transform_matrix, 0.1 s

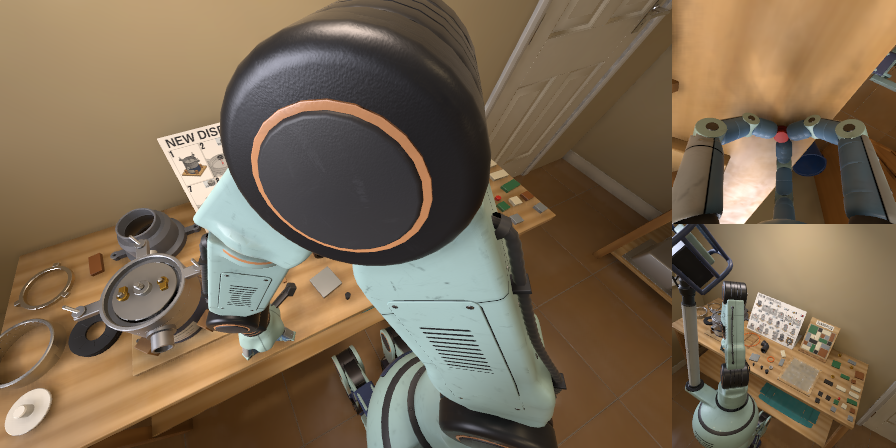R 208 269 -1, 0 1 -100, -100 4 0, 11, tips 0 -17 132, 10 6 132, -10 6 132. Base. Camera 42 180 637, 50 -23 -83, -42 -91 0
matrix: -0.045 -0.999 -0.003 0.208 -0.999 0.045 0.011 0.269 -0.011 0.003 -1.000 -0.001; gripper: 0.011; thumb: 0.000 -0.017 0.132; index: 0.010 0.006 0.132; middle: -0.010 0.006 0.132
base: 0.000 0.000 0.000

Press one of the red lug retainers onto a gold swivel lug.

matrix: -0.045 -0.999 -0.003 0.208 -0.999 0.045 0.011 0.270 -0.011 0.004 -1.000 0.008; gripper: 0.000; thumb: 0.000 -0.014 0.130; index: 0.006 0.004 0.129; middle: -0.006 0.004 0.129
